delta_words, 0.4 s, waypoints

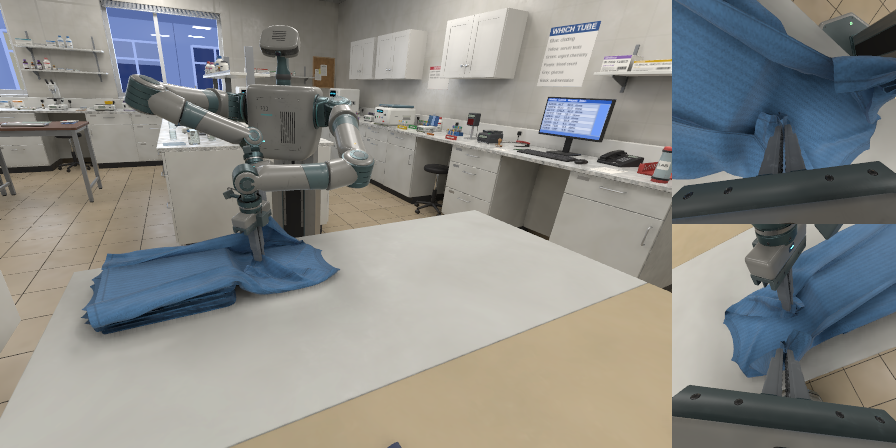R -243 402 1067, 21 87 -45, -96 26 6, 6. L -223 494 907, 6 99 14, 37 -15 92, 5. Base. Camera 555, 1 38 92, 100 -4 0

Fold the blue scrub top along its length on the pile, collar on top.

R near 1 tipaway 1 open 2 L right 14 up 3 away 24 tipaway 10 cw 7 tipright 5 open 1 B500500500
